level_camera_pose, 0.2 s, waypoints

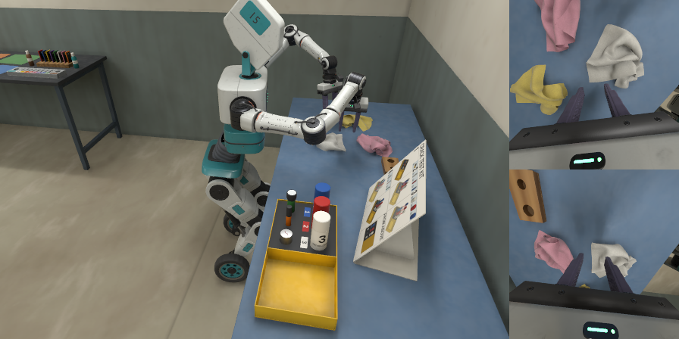R 413 750 1408, 5 97 26, -98 0 19, 52. L 379 781 1621, 11 98 -15, -83 0 -56, 49. Base. Camera 888, -1 57 82, 100 1 0
R603688602505597526402500519052 L595695655511598485417500444049 B500500500

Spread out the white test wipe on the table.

L597701653507599489417500444044
